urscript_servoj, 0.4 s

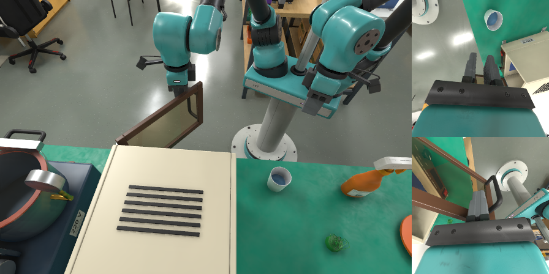R joints -11 31 81 -21 72 76, 667 -259 1116, 0 0 -100, -85 -53 0, 0. L joints -30 21 103 -26 59 134, 566 95 1156, 18 0 -98, 98 3 18, 19. Camera 1048 53 1587, -49 -28 -83, -51 86 0
servoj([-0.1856, 0.5488, 1.4215, -0.3584, 1.2568, 1.3233]) # right
rq_move(255) # right
servoj([-0.5216, 0.3695, 1.7976, -0.4604, 1.0365, 2.3352]) # left
rq_move(205) # left

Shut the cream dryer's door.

servoj([-0.2975, 0.6775, 1.2671, -0.3317, 1.3195, 1.4631]) # right
servoj([-0.5214, 0.3693, 1.7981, -0.4603, 1.0356, 2.3351]) # left
